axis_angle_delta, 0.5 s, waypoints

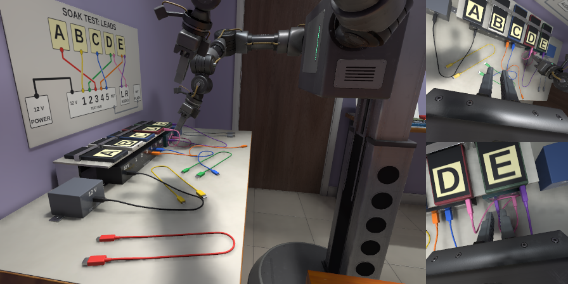R 617 -87 83, 49 -1 -87, -1 -100 0, 14. L 506 236 303, 39 -28 -88, 0 -95 31, 16. Base. Camera 314 873 321, 15 -95 -29, -99 -16 2

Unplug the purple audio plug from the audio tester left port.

right position: 2.3 0.0 -4.4; rotation: 0.54 -0.84 0.12 0.7
left position: -0.1 -0.1 0.1; rotation: 0.14 -0.99 -0.08 0.1
base: 0.0 0.0 0.0
